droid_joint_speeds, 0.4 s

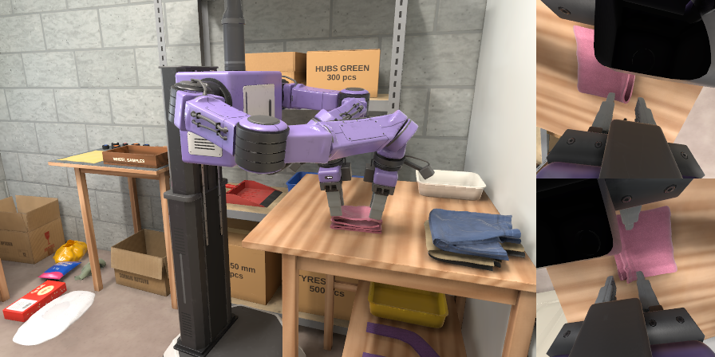R joints 78 34 96 94 -54 -104 -98, 483 -75 64, -17 18 -97, -15 97 20, 38. L joints 86 -5 85 88 39 121 -120, 389 -94 65, 11 22 -97, 15 -97 -21, 38. Torso joints 708. Base. Camera 607 -962 393, -41 87 -28, 91 43 -1

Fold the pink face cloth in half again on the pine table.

[0.07, -0.03, -0.03, 0.01, 0.03, -0.07, 0.08, 0.59, 0.00, 0.07, 0.05, 0.09, 0.00, -0.04, 0.05, 0.59, 0.000, 0.000, 0.000, 0.000]
